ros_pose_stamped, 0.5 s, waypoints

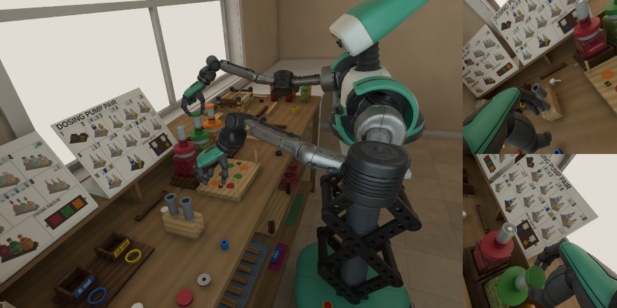R 675 -91 267, 3 -3 -100, 93 37 2, 36, tips 15 19 124, 24 69 125, 6 70 126, -10 43 56, -22 42 51. L 464 316 206, -1 0 -100, -100 1 1, 38, tips 15 -20 125, 24 -73 125, 7 -73 126, -10 -40 66, -21 -39 60. Base. Camera 197 955 670, 27 -83 -48, -96 -25 -10
right_pose: {position: {x: 0.6749, y: -0.0909, z: 0.2666}, orientation: {x: 0.561, y: 0.827, z: -0.003, w: 0.020}}
right_gripper: {position: 0.0359}
right_thumb: {thumb_x: 0.0146, thumb_y: 0.0185, thumb_z: 0.1244}
right_index: {index_x: 0.0241, index_y: 0.0694, index_z: 0.1251}
right_middle: {middle_x: 0.0055, middle_y: 0.0695, middle_z: 0.1255}
right_ring: {ring_x: -0.0100, ring_y: 0.0428, ring_z: 0.0560}
right_little: {little_x: -0.0216, little_y: 0.0415, little_z: 0.0511}
left_pose: {position: {x: 0.4645, y: 0.3155, z: 0.2059}, orientation: {x: 0.705, y: -0.709, z: -0.001, w: 0.005}}
left_gripper: {position: 0.0382}
left_thumb: {thumb_x: 0.0148, thumb_y: -0.0200, thumb_z: 0.1247}
left_index: {index_x: 0.0240, index_y: -0.0732, index_z: 0.1251}
left_middle: {middle_x: 0.0066, middle_y: -0.0733, middle_z: 0.1257}
left_ring: {ring_x: -0.0097, ring_y: -0.0400, ring_z: 0.0659}
left_little: {little_x: -0.0215, little_y: -0.0393, little_z: 0.0597}
base: {forward: 0.0000, left: 0.0000, turn_left: 0.000}

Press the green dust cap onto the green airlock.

right_pose: {position: {x: 0.6749, y: -0.0909, z: 0.2586}, orientation: {x: 0.561, y: 0.828, z: -0.003, w: 0.020}}
right_gripper: {position: 0.0210}
right_thumb: {thumb_x: 0.0171, thumb_y: 0.0454, thumb_z: 0.1173}
right_index: {index_x: 0.0222, index_y: 0.0560, index_z: 0.1214}
right_middle: {middle_x: 0.0055, middle_y: 0.0563, middle_z: 0.1211}
right_ring: {ring_x: -0.0101, ring_y: 0.0431, ring_z: 0.0558}
right_little: {little_x: -0.0210, little_y: 0.0407, little_z: 0.0520}
left_pose: {position: {x: 0.4641, y: 0.3153, z: 0.2062}, orientation: {x: 0.705, y: -0.709, z: -0.004, w: 0.006}}
left_gripper: {position: 0.0383}
left_thumb: {thumb_x: 0.0147, thumb_y: -0.0202, thumb_z: 0.1247}
left_index: {index_x: 0.0240, index_y: -0.0736, index_z: 0.1256}
left_middle: {middle_x: 0.0065, middle_y: -0.0729, middle_z: 0.1255}
left_ring: {ring_x: -0.0097, ring_y: -0.0403, ring_z: 0.0662}
left_little: {little_x: -0.0213, little_y: -0.0393, little_z: 0.0597}
base: {forward: 0.0002, left: 0.0002, turn_left: -0.001}
